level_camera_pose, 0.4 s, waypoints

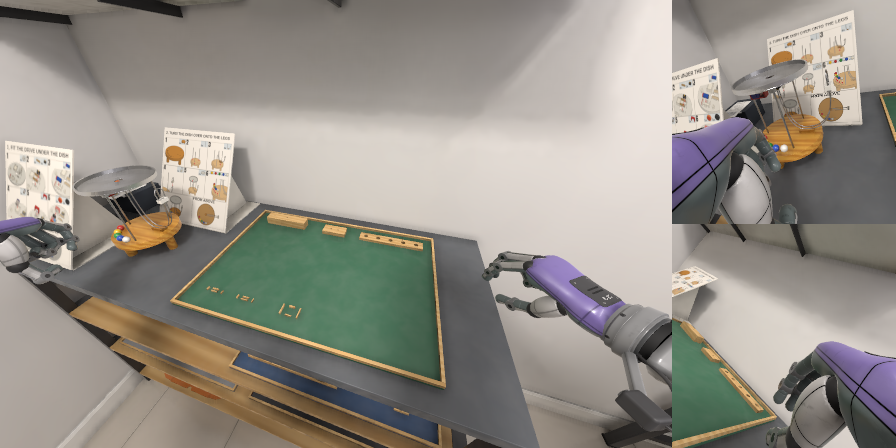R 286 319 258, -20 79 59, -25 -62 75, 26, tips 15 26 124, 24 67 125, 6 68 125, -10 40 66. L -506 305 306, 24 95 21, 31 13 -94, 24, tips 16 -20 106, 17 -74 108, 6 -44 74, -10 -41 66. Base. Head 26 36. Camera 432, 0 58 81, 100 0 0
R572580314480579559475438575026t500500500i500500500m500500500r500500500 L374576327524595521531513406024t500500500i500500500m500500500r500500500 B500500500 E500500

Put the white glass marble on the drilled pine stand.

Rr500500501 L373572318524595521531513406025 E499500
